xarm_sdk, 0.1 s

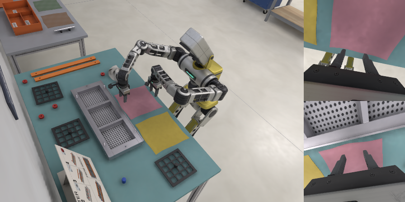R 547 -157 71, -1 0 -100, 1 -100 0, 53. L 326 -102 74, 0 1 -100, 1 -100 -1, 53. Base. Camera 1080 845 1267, -43 -54 -73, -84 54 9
right.set_servo_cartesian([546.9, -157.3, 71.5, 179.9, 0.5, 0.4])
right.set_gripper_position(409)
left.set_servo_cartesian([326.4, -102.5, 73.9, -179.5, -0.1, 0.6])
left.set_gripper_position(410)
base.move(0.0, 0.0, 0.0)

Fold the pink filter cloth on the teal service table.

right.set_servo_cartesian([547.9, -141.3, 52.5, 180.0, 0.5, 0.4])
right.set_gripper_position(386)
left.set_servo_cartesian([323.4, -126.4, 51.9, -180.1, -0.2, 0.6])
left.set_gripper_position(386)
